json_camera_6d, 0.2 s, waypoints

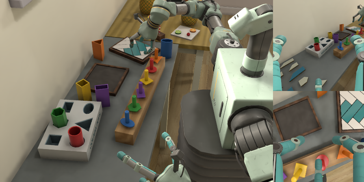R 16 -218 1446, -37 51 78, 89 -6 46, 67, tips 0 -41 146, 36 21 146, -36 21 147. L 21 178 793, -59 -38 71, 71 -66 23, 142, tips 0 82 147, 71 -41 147, -71 -41 147. Base. Camera 943, -2 -77 -64
{"right": {"position": [0.016, -0.218, 1.446], "rotation": [-0.276, -0.859, 0.430, 0.887, -0.055, 0.458], "gripper": 0.067, "thumb": [0.000, -0.041, 0.146], "index": [0.036, 0.021, 0.146], "middle": [-0.036, 0.021, 0.147]}, "left": {"position": [0.021, 0.178, 0.793], "rotation": [-0.382, -0.641, -0.665, 0.711, -0.664, 0.232], "gripper": 0.142, "thumb": [0.000, 0.082, 0.147], "index": [0.071, -0.041, 0.147], "middle": [-0.071, -0.041, 0.147]}, "base": [0.000, 0.000, 0.000]}

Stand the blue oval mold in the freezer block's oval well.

{"right": {"position": [0.059, -0.254, 1.483], "rotation": [-0.191, -0.878, 0.439, 0.921, -0.005, 0.391], "gripper": 0.068, "thumb": [0.000, -0.041, 0.146], "index": [0.036, 0.021, 0.146], "middle": [-0.036, 0.021, 0.147]}, "left": {"position": [0.021, 0.178, 0.793], "rotation": [-0.382, -0.641, -0.666, 0.711, -0.664, 0.232], "gripper": 0.142, "thumb": [0.000, 0.082, 0.147], "index": [0.071, -0.041, 0.147], "middle": [-0.071, -0.041, 0.147]}, "base": [0.000, 0.000, 0.000]}
